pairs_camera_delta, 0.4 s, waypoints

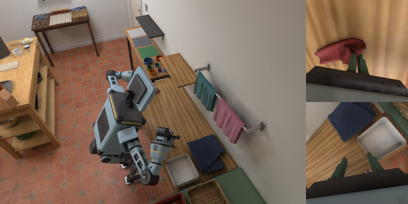R 162 312 1498, 45 51 74, -6 84 -54, 60. L -82 -114 2236, 25 67 70, -97 14 22, 7. Base. Camera 2349, -4 -68 -73

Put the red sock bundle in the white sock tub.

R: position x=+0 y=+0 z=+0 | L: position x=+59 y=-106 z=-109 rotation rx=-1.3 ry=-17.9 rz=-2.1 grip=+1 | base forward=+0 left=+0 turn_left=+0.0
